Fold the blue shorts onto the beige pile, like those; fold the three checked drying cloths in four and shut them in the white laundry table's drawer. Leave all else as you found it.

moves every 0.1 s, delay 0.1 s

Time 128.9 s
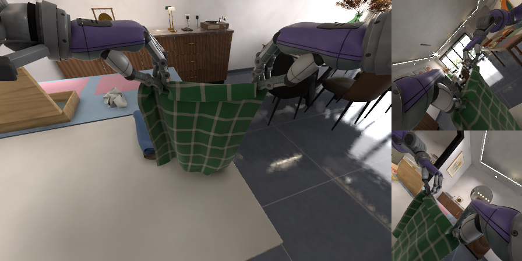C542 R530530320474586544443450565000t515546621i516559625m504554623r487553622e619522247 L480531324539586534422550462000t517455622i521441626m504445625r487448622e380521262 E504542

hold
hold
hold
hold
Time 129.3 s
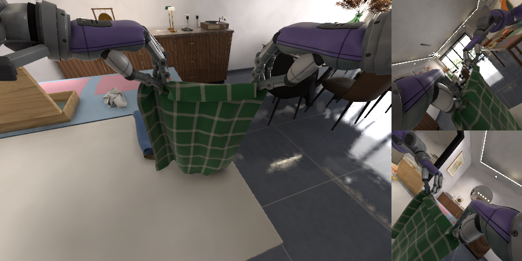C542 R530530320474586544443450565000t515546621i516559625m504554623r487553622e619522247 L480531324539586534422550462000t517455622i521441626m504445625r487448622e380521262 E504542

hold
hold
hold
hold
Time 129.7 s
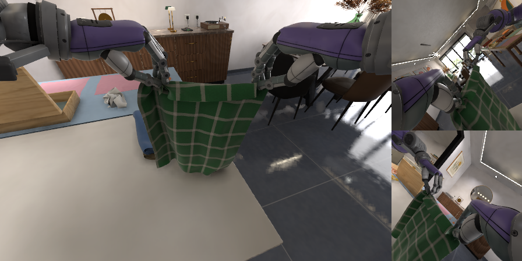C542 R530530320474586544443450565000t515546621i516559625m504554623r487553622e619522247 L480531324539586534422550462000t517455622i521441626m504445625r487448622e380521262 E504542

hold
hold
hold
hold
